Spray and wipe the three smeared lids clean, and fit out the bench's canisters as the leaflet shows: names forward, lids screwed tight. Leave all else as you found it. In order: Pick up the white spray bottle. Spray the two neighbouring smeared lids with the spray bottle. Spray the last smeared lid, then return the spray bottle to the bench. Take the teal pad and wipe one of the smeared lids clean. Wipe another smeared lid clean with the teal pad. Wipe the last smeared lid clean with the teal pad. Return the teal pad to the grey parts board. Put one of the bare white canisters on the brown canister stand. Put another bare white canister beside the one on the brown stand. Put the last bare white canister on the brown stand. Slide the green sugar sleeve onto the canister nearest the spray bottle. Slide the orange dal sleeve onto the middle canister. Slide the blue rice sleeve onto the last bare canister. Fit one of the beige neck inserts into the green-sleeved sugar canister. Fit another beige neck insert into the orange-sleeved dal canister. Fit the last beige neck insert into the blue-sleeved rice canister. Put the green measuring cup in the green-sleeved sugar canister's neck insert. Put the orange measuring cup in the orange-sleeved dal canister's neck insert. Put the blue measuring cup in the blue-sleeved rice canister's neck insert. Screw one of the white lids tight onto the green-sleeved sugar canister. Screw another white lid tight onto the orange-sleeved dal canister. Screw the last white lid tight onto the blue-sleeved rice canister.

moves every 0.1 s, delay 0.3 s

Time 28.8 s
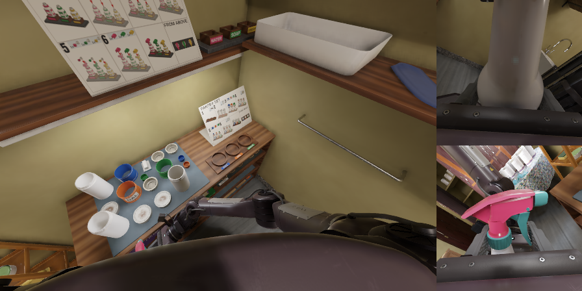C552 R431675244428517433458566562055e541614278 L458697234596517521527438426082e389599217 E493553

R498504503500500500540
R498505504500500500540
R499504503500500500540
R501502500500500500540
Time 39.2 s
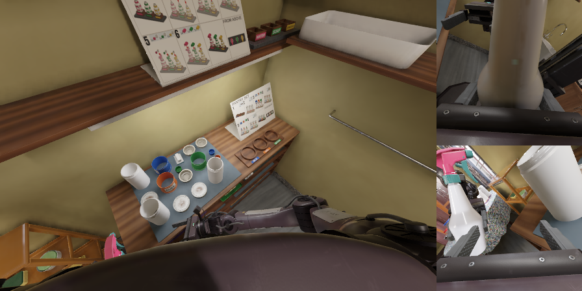C552 R450685268404522483499560580104e573617275 L434678235594529516531444423081e375574222 E493553

R535525509504511495500 L486472530503482505500
R533523508504510496500 L486479531502483504500
R528518506503508496500 L488485528502485503500
R517510504502505498500 L493492517501491502500
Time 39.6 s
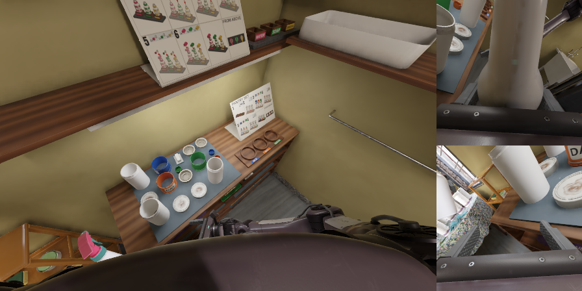C552 R466697273404529501517555582104e581617268 L428663244584535542555450433081e371559219 E493553

L498497505
hold
L501499499501500500500
hold
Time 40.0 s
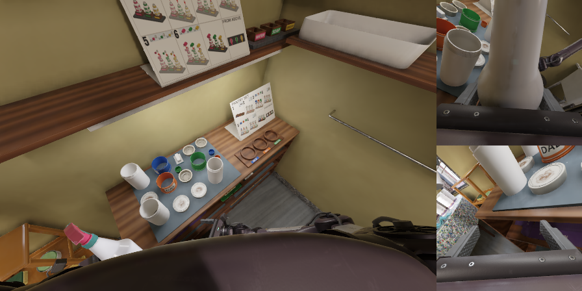C552 R475703275406533511527550582104e585617262 L424658254574538556567453443081e370554221 E493553

R501500499
B502494496
B506484489
B511473481
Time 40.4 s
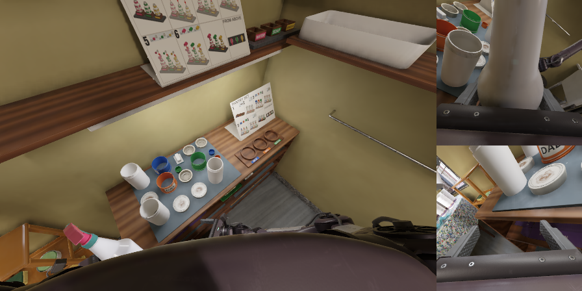C552 R475703275406533511527550582104e585617262 L424658254574537557568454443081e371554221 E493553

B515464474
B518454467
B520447463
B522443460
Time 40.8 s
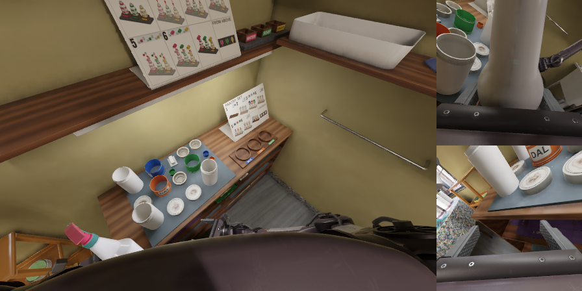C552 R477703276406533511528550582104e585617263 L425659255574537557567454442081e371554220 E493553

B522441458
B522441457
B521443459
B520446462
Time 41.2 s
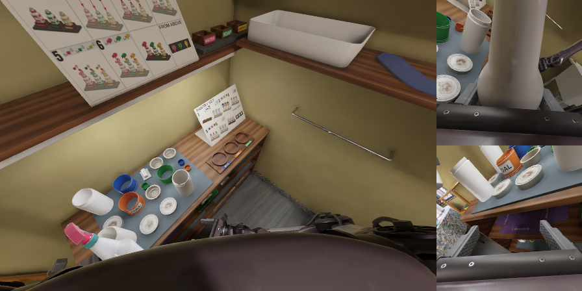C552 R475704275406533511527551582104e581617261 L424658254574537557568454443081e367554217 E493553

B518452466
B516460471
B512469477
B508479485
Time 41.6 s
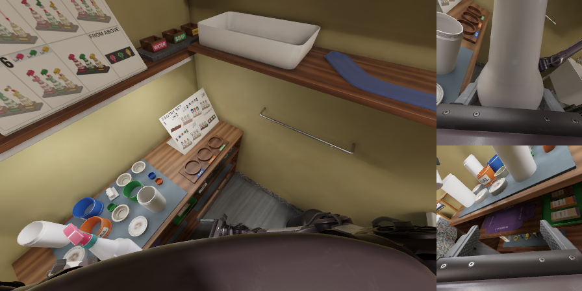C552 R475704275406533511527551582104e581617261 L424658254574537557568454443081e367554217 E493553

B504490493
B505496495
B512495488
B522489476
